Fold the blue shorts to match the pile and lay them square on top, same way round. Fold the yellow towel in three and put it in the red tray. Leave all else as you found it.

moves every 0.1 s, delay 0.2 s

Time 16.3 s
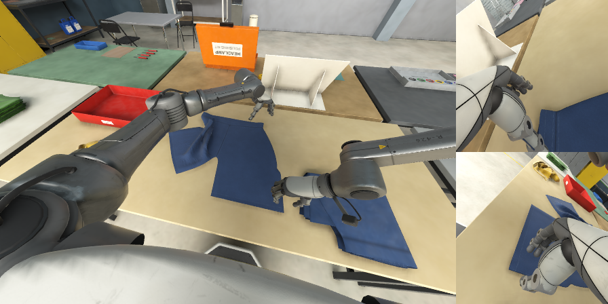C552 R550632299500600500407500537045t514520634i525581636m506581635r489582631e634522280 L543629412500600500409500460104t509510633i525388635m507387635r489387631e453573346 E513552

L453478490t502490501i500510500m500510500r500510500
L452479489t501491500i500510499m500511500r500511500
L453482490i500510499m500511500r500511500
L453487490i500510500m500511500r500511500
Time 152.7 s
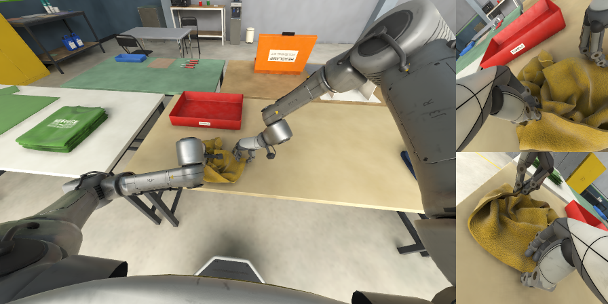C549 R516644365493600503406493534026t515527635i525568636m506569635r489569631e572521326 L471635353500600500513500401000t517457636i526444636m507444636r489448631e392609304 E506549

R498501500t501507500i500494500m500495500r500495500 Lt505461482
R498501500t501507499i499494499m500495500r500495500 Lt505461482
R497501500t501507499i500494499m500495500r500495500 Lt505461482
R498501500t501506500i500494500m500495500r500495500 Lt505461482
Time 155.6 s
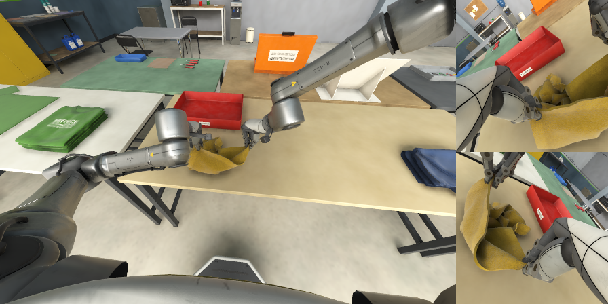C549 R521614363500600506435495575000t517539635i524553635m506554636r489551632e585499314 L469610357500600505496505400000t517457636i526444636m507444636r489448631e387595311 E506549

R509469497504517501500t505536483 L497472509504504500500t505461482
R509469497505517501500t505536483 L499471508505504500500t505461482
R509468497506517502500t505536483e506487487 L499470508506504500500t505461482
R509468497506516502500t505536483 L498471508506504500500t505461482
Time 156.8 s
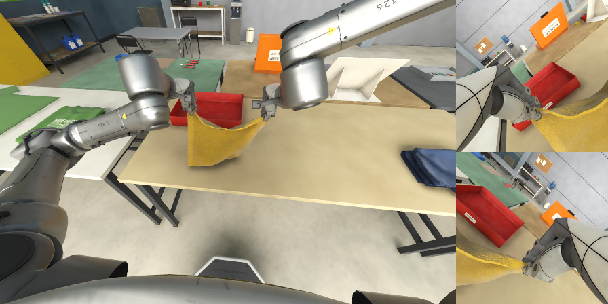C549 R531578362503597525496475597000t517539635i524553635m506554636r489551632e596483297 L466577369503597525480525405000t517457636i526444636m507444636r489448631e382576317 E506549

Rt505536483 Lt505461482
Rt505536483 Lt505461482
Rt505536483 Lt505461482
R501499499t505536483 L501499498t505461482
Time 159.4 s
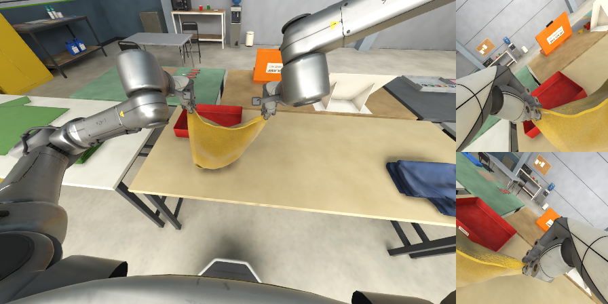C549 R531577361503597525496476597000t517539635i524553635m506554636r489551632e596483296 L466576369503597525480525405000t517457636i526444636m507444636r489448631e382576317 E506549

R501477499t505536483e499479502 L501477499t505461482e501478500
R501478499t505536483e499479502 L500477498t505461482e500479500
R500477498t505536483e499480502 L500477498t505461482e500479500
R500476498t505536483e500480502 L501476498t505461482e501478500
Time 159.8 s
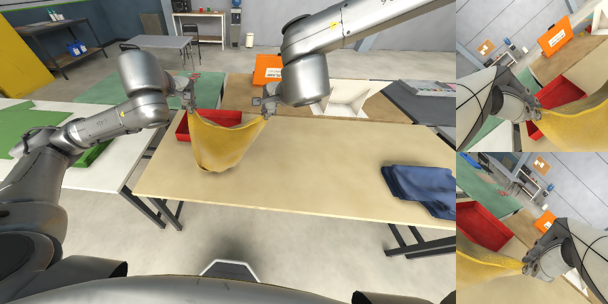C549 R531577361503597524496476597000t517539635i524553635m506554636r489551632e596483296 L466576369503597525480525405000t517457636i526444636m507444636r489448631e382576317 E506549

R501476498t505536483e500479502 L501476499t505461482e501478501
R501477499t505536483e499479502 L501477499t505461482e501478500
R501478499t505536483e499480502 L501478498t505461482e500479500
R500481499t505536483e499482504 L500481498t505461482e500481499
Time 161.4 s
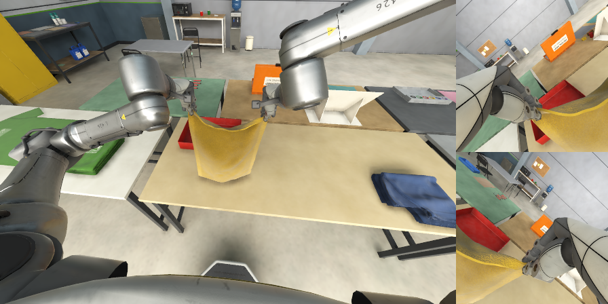C549 R532577361503597525496475597000t517539635i524553635m506554636r489551632e596483296 L466577369503597525480526405000t517457636i526444636m507444636r489448631e382576317 E506549

R504478499504501499500t505536483 L498478500504500500500t505461482
R504479499504501499500t505536483 L499479500505500499500t505461482
R504479500505500500500t505536483 L498480500505500499500t505461482
R504479501505500500500t505536483 L498480500504500500500t505461482
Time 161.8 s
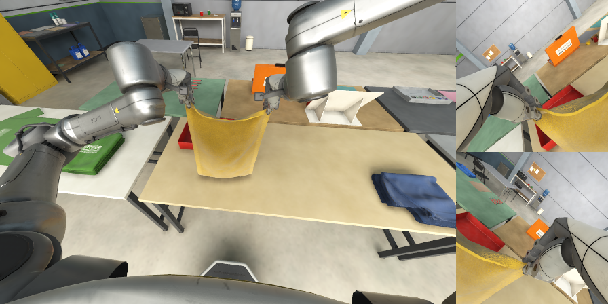C549 R533569362504595531496470595000t517539635i524553635m506554636r489551632e598480292 L465569370504595531480531407000t517456636i526444636m507444636r489448631e381572318 E506549

R504479500504500499500t505536483 L498479501504500500500t505461482
R503479500504500499500t505536483e501493490 L499479501504500500500t505461481
R503480500504500500500t505536483e502494490 L498480500504500500500t505461481
R502486499503500500500t505536483 L499486499503500500500t505461481
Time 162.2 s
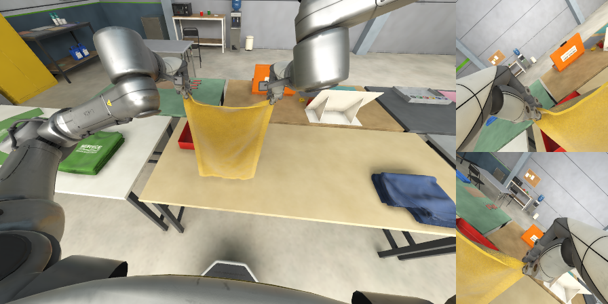C549 R534562363504593536495465593000t517539635i524554635m506554636r489551632e599478288 L464562371504593536480536409000t517456636i526444636m507444636r489448631e381569318 E506549

Rt505536483 Lt505462482
R501498499t505536483 Lt505462482
Rt505536483 Lt505462482
Rt505536483 Lt505462482
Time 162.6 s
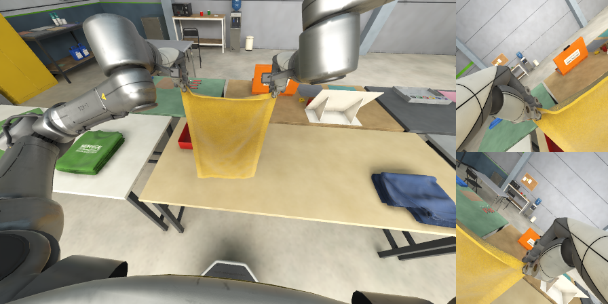C549 R534557363504592539495461592000t517539635i524554635m506554636r489551632e600475285 L464557371504592539480539410000t517456636i526444636m507444636r489448631e381566319 E506549

Rt505536483 Lt505462482
R501499497t505536483 Lt505462482
Rt505536483 Lt505462482
Rt505536483 Lt505462482
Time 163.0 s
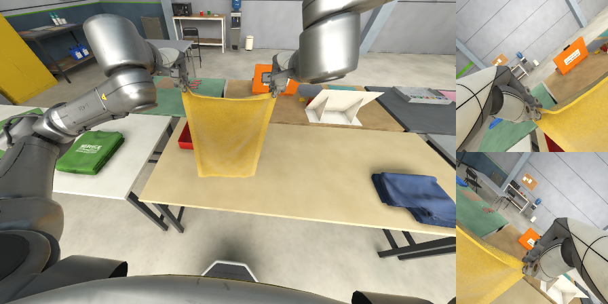C549 R535557363504592539495462592000t517539635i524554635m506554636r489551632e600475285 L464557371504592539480539410000t517456636i526444636m507444636r489448631e381567319 E506549

Rt505536483 Lt505462482
Rt505536483 Lt505462482
R500499498t505536483 Lt505462482
Rt505536483 Lt505462482
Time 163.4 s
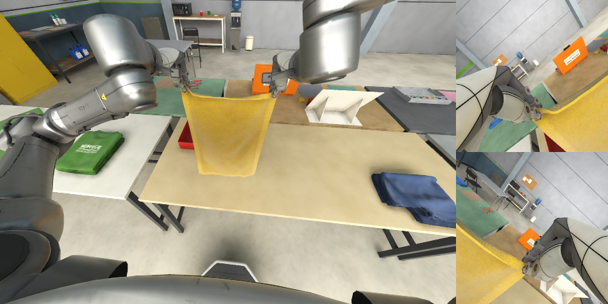C549 R535557363504592539495461592000t517539635i524554635m506554636r489551632e600475285 L464557371504592539480539410000t517456636i526444636m507444636r489448631e381567319 E506549

Rt505536483 Lt505462482
Rt505536483 Lt505462482
Rt505536483 Lt505462482
Rt505536483 Lt505462482
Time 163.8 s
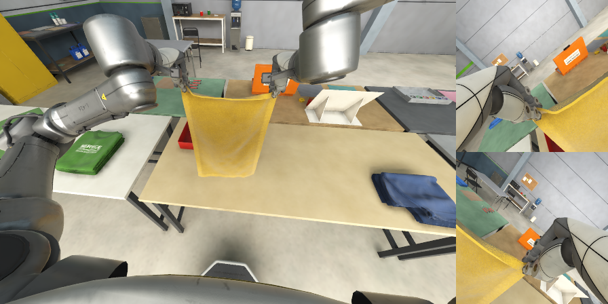C549 R534557363504592539495462592000t517539635i524554635m506554636r489551632e600475285 L464557371504592539480539410000t517456636i526444636m507444636r489448631e381567319 E506549

Rt505536483 Lt505462482
Rt505536483 Lt505462482
Rt505536483 Lt505462482
Rt505536483 Lt505462482
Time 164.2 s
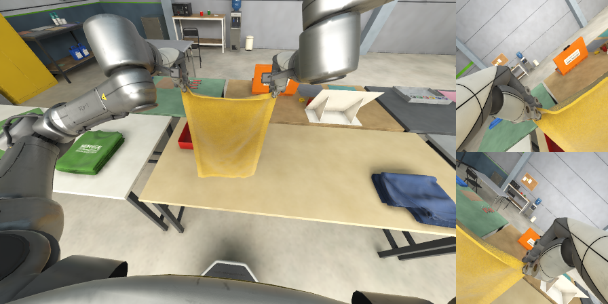C549 R534557363504592539495462592000t517539635i524554635m506554636r489551632e600475285 L464557371504592539480539410000t517456636i526444636m507444636r489448631e381567319 E506549

Rt505536483 Lt505462482
Rt505536483 Lt505462482
Rt505536483 Lt505462482
Rt505536483 Lt505462482
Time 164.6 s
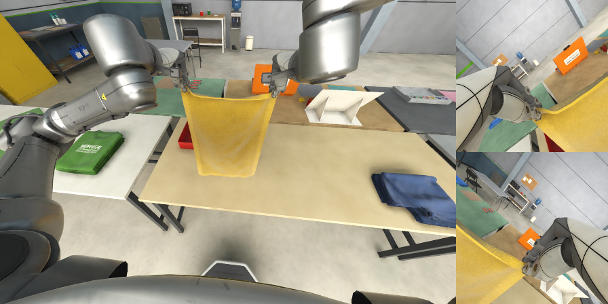C549 R534557363504592539495462592000t517539635i524554635m506554636r489551632e600475285 L464557371504592539480539410000t517456636i526444636m507444636r489448631e381567319 E506549

Rt505536483 Lt505462482
Rt505536483 Lt505462482
Rt505536483 Lt505462482
Rt505536483 Lt505462482
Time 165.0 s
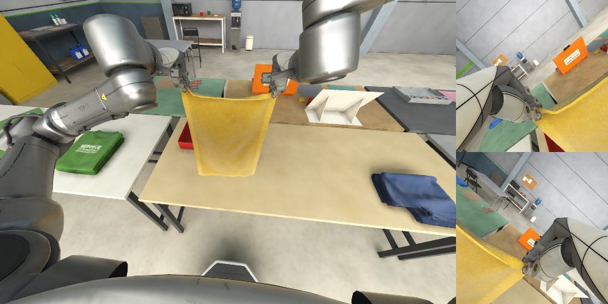C549 R534557363504592539495462592000t517539635i524554635m506554636r489551632e600475285 L464557371504592539480539410000t517456636i526444636m507444636r489448631e381567319 E506549

Rt505536483 Lt505462482
Rt505536483 Lt505462482
Rt505536483 Lt505462482
Rt505536483 Lt505462482
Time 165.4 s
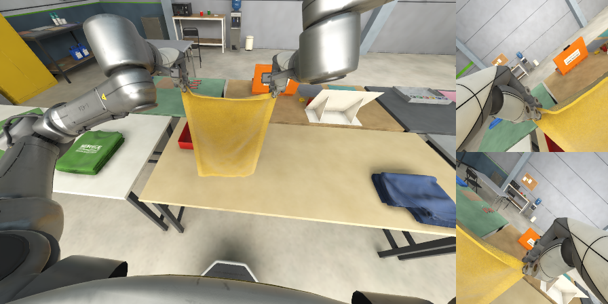C549 R534557363504592539495462592000t517539635i524554635m506554636r489551632e600475285 L464557371504592539480539410000t517456636i526444636m507444636r489448631e381567319 E506549

Rt505536483 Lt505462482
Rt505536483 Lt505462482
Rt505536483 Lt505462482
Rt505536483 Lt505462482
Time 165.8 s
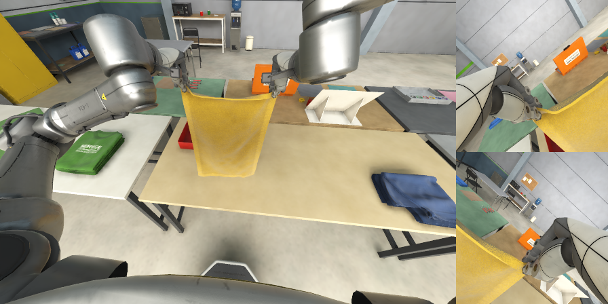C549 R534557363504592539495462592000t517539635i524554635m506554636r489551632e600475285 L464557371504592539480539410000t517456636i526444636m507444636r489448631e381567319 E506549

Rt505536483 Lt505462482
Rt505536483 Lt505462482
Rt505536483 Lt505462482
Rt505536483 Lt505462482
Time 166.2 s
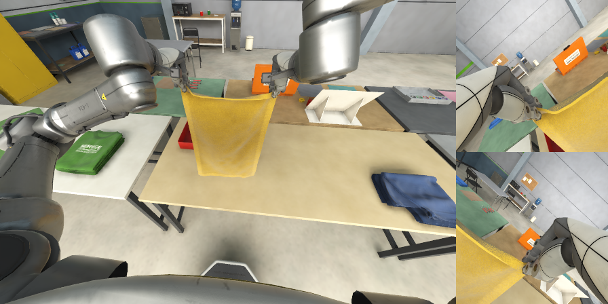C549 R534557363504592539495462592000t517539635i524554635m506554636r489551632e600475285 L464557371504592539480539410000t517456636i526444636m507444636r489448631e381567319 E506549

Rt505536483 Lt505462482 B498498500
Rt505536483 Lt505462482 B493492500
Rt505536483 Lt505462482 B486483500
Rt505536483 Lt505462482 B480474499
Rt505536483 Lt505462482 B473466499
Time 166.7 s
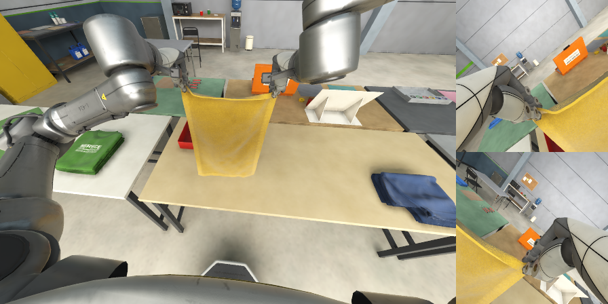C549 R535557363505592538495462592000t517539635i524554635m506554636r489551632e601475284 L464558371504592539480539410000t517456636i526444636m507444636r489448631e382566318 E506549

Rt505536483 Lt505462482 B467459499
Rt505536483 Lt505462482 B463453499
Rt505536483 Lt505462482 B460449498
Rt505536483 Lt505462482 B457446498
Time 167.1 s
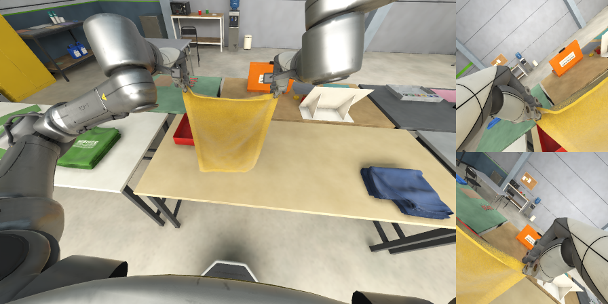C549 R535557362505592539495462592000t517539635i524554635m506554636r489551632e602475283 L464557370504592539480539410000t517456636i526444636m507444636r489448631e382566318 E506549

Rt505536483 Lt505462482 B456445499
Rt505536483 Lt505462482 B457446499
Rt505536483 Lt505462482 B458447499
Rt505536483 Lt505462482 B460450498
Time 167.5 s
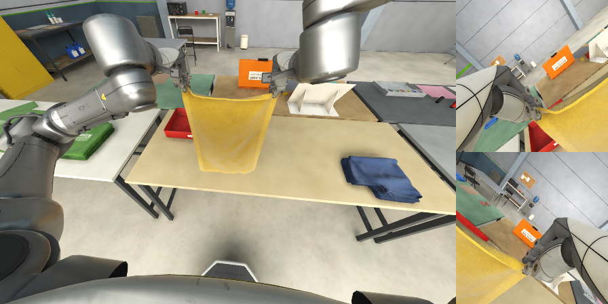C549 R534557363505592539495462592000t517539635i524554635m506554636r489551632e600475285 L464557371504592539480539410000t517456636i526444636m507444636r489448631e381566318 E506549

Rt505536483 Lt505462482 B464455499
Rt505536483 Lt505462482 B468460499
Rt505536483 Lt505462482 B473467499
Rt505536483 Lt505462482 B480475499
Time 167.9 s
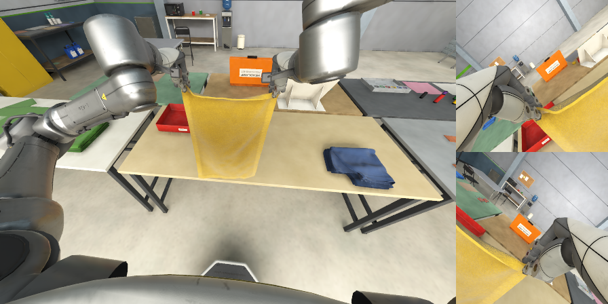C549 R534557363504592539495461592000t517539635i524554635m506554636r489551632e599476286 L463557372504592539480539410000t517456636i526444636m507444636r489448631e380567320 E506549

Rt505536483 Lt505462482 B487484499
Rt505536483 Lt505462482
Rt505536483 Lt505462482
Rt505536483 Lt505462482
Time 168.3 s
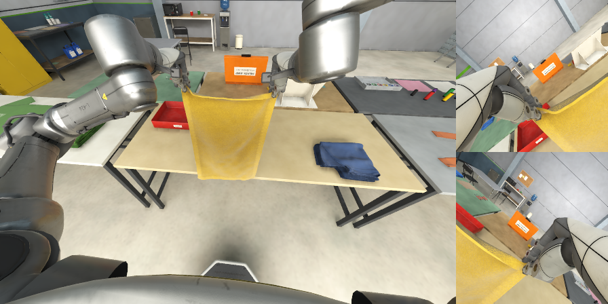C548 R534557364504592539495461592000t517539635i524554635m506554636r489551632e599476287 L463557372504592539480539410000t517456636i526444636m507444636r489448631e380567320 E506549

Rt505536483 Lt505462482
Rt505536483 Lt505462482
Rt505536483 Lt505462482
Rt505536483 Lt505462482
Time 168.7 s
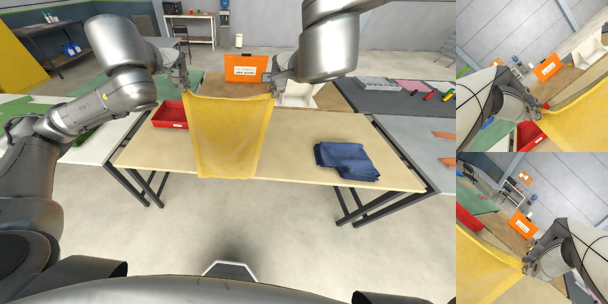C549 R535557363505592538495462592000t517539635i524554635m506554636r489551632e601475284 L464558371504592538480539410000t517456636i526444636m507444636r489448631e382566318 E506549

Rt505536483 Lt505462482
Rt505536483 Lt505462482
Rt505536483 Lt505462482
Rt505536483 Lt505462482
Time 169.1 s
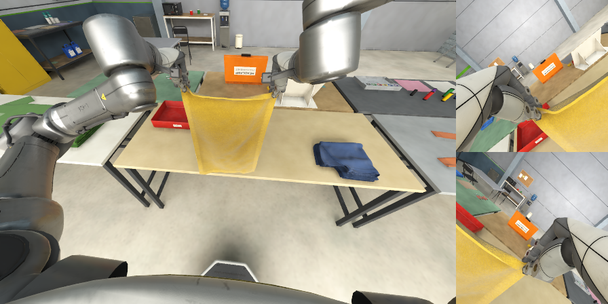C549 R534557363504592539495461592000t517539635i524554635m506554636r489551632e600475286 L464557371504592539480539410000t517456636i526444636m507444636r489448631e381567319 E506549

Rt505536483 Lt505462482
Rt505536483 Lt505462482
Rt505536483 Lt505462482
Rt505536483 Lt505462482
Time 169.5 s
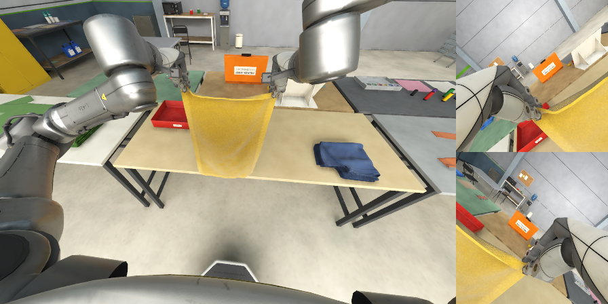C549 R534557363504592539495462592000t517539635i524554635m506554636r489551632e600475285 L464557371504592539480539410000t517456636i526444636m507444636r489448631e381566319 E506549

R501500499t505536483 L501500499t505462482
R500504499t505536483e500506502 L500503499t505462482e501505500
R500509498t505536483e500511502 L500508498t505462482e501510500
R501514498t505536483e500517502 L501514498t505462482e501516501
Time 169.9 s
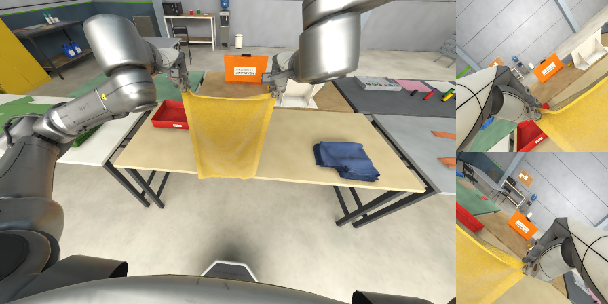C549 R535557363504592539495461592000t517539635i524554635m506554636r489551632e600476285 L464557371504592539480539410000t517456636i526444636m507444636r489448631e381567319 E506549

R501518498t505536483e500520502 L501518498t505462482e501520500
R501523499t505536483e499523504 L501523499t505462482e500524500
R501526499t505536483e498525505 L501526499t505462482e500526499
R500525499t505536483e499525504 L500525499t505462482e500526499
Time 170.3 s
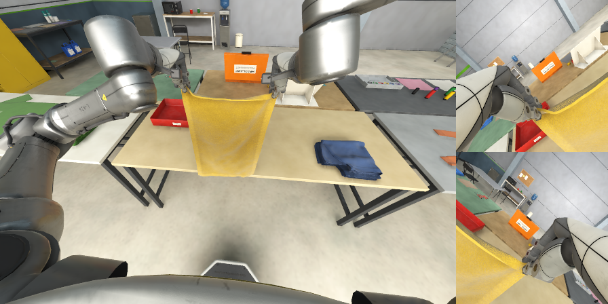C549 R534558363504592539495461592000t517539635i524554635m506554636r489551632e600477286 L464558371504592539480539410000t517456636i526444636m507444636r489448631e381568319 E506549

R500522498t505536483e500524502 L500522498t505462482e500524500
R501520498t505536483e500523501 L501520498t505462482e501522501
R501521498t505536483e500523502 L501520498t505462482e501522501
R501522498t505536483e499523503 L501521498t505462482e501523500
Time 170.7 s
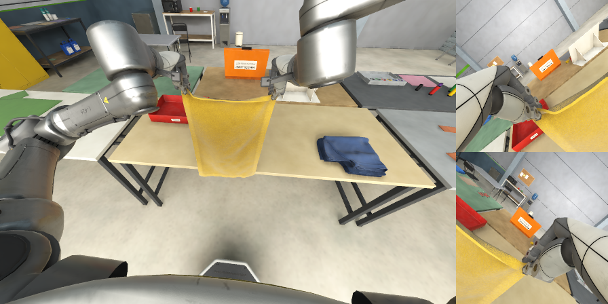C549 R534559363504592539495462592000t517539635i524554635m506554636r489551632e600477286 L464559371504592539480539410000t517456636i526444636m507444636r489448631e381569318 E506549

R501521498t505536483e500523502 L500520499t505462482e501523500
R500519499t505536483e500522501 L501519499t505462482e501521501
R500520499t505536483e500523501 L501520498t505462482e501522501
R500521498t505536483e500524502 L501521498t505462482e501523500
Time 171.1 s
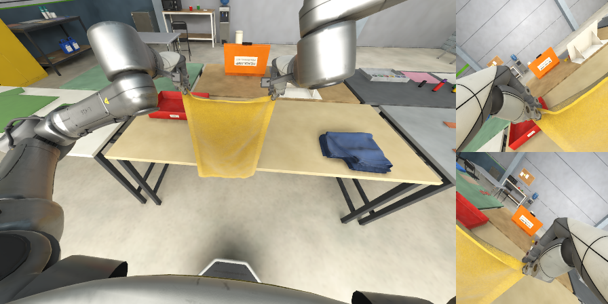C549 R535559363504592539495462592000t517539635i524554635m506554636r489551632e600476286 L464559371504592539480539410000t517456636i526444636m507444636r489448631e381568318 E506549

R501522498t505536483e500524502 L500522498t505462482e501524500
R501521499t505536483e500523502 L500521499t505462482e501523500
R501520499t505536483e500522501 L501519499t505462482e501522501
R501520498t505536483e500523502 L501520499t505462482e501522501
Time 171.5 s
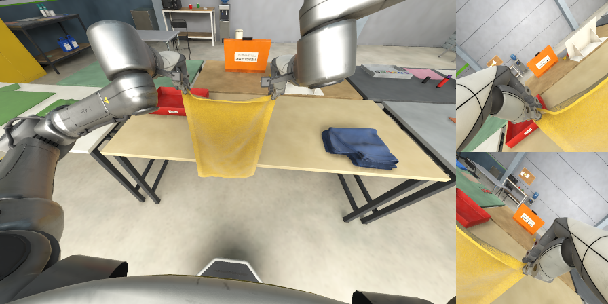C549 R534559363504592539495462592000t517539635i524554635m506554636r489551632e600476286 L464559371504592539480539410000t517456636i526444636m507444636r489448631e381568318 E506549

R501520498t505536483e500522502 L501520498t505462482e500522500
R500519499t505536483e499521502 L500519498t505462482e500521500
R500519499t505536483e499521501 L500518498t505462482e501521501
R500520498t505536483e500523501 L500520499t505462482e501522501
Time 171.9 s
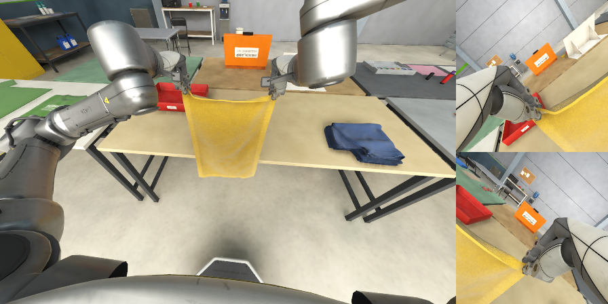C549 R535559363504592539495462592000t517539635i524554635m506554636r489551632e600477286 L464559371504592539480539410000t517456636i526444636m507444636r489448631e381569318 E506549

R501520498t505536483e500523501 L501520499t505462482e501522501
R501518499t505536483e500522500 L501518499t505462482e501520501
R501513499t505536483e501519498 L501513498t505462482e501517502
R501508498t505536483e501513499 L500508498t505462482e501511501
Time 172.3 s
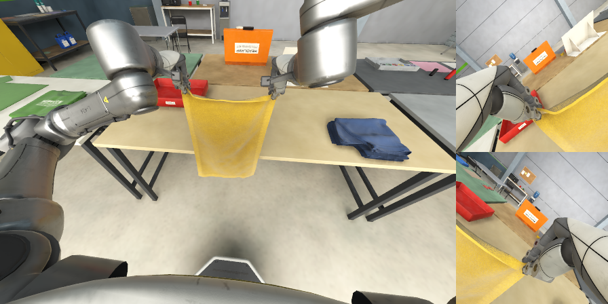C549 R534558363505592539495462592000t517539635i524554635m506554636r489551632e600477286 L464559371504592539480539410000t517456636i526444636m507444636r489448631e381568319 E506549

Rt505536483 Lt505462482
Rt505536483 Lt505462482
R500500499t505536483 Lt505462482
Rt505536483 Lt505462482
